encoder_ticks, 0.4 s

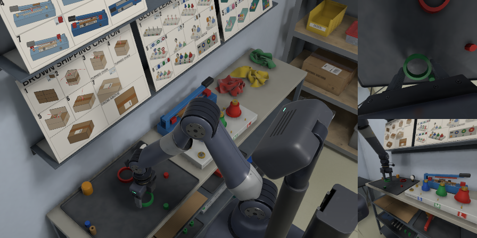R joints -22 39 99 0 41 10, 442 152 901, 0 0 -100, 20 -98 0, 67. Torso joints 541. Base. Camera -157 665 2114, 45 -54 -71, -77 -64 0
1803,2497,3173,2051,2520,2159,67,541,0,0,2048

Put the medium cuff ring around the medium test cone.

1956,2435,3216,2046,2541,2041,58,541,0,0,2048
